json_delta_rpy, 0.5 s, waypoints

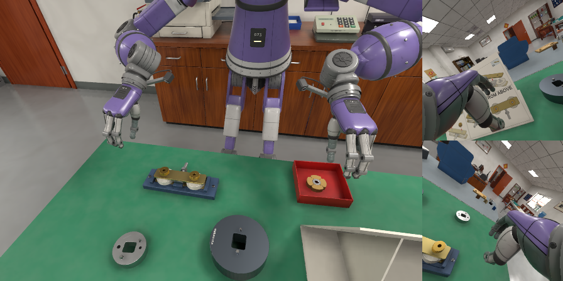R 513 -306 156, 25 -10 -96, 95 -17 26, 39, tips 15 22 124, 24 75 125, 6 75 125, -10 40 65. L 530 218 172, 42 3 -91, -88 -22 -41, 66, tips 15 -6 124, 24 -87 126, 6 -87 125, -10 -40 66. Base. Camera 912 40 534, -74 -20 -65, -22 97 -5

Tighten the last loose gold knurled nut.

{"right": {"position": {"x": 9.4, "y": 80.0, "z": -52.4}, "rotation": {"roll": 4.3, "pitch": 12.9, "yaw": 27.2}, "grip": 0.28, "thumb": {"thumb_x": 0.1, "thumb_y": 8.3, "thumb_z": -1.2}, "index": {"index_x": 0.0, "index_y": -7.7, "index_z": -1.2}, "middle": {"middle_x": 0.0, "middle_y": -7.6, "middle_z": -1.4}, "ring": {"ring_x": 0.0, "ring_y": 0.1, "ring_z": -0.4}}, "left": {"position": {"x": -0.1, "y": 0.1, "z": -0.4}, "thumb": {"thumb_x": 0.0, "thumb_y": -0.1, "thumb_z": 0.0}, "index": {"index_x": 0.0, "index_y": 0.2, "index_z": 0.0}, "middle": {"middle_x": 0.0, "middle_y": 0.5, "middle_z": 0.0}, "ring": {"ring_x": 0.0, "ring_y": -0.2, "ring_z": -0.3}}}
